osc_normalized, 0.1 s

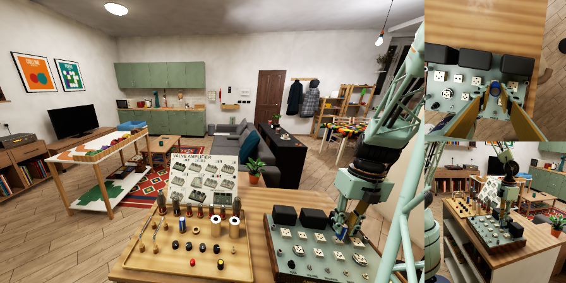R 346 -440 1024, 0 0 -100, -43 -90 0, 28. Base. Head -17 20. Camera 69 183 1545, 90 -27 -34, -29 -96 0

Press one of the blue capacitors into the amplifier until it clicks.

[0.001, 0.004, -0.009, 0.000, 0.000, 0.000, 1.00, 0.000, 0.000, 0.000, 0.000, 0.000]
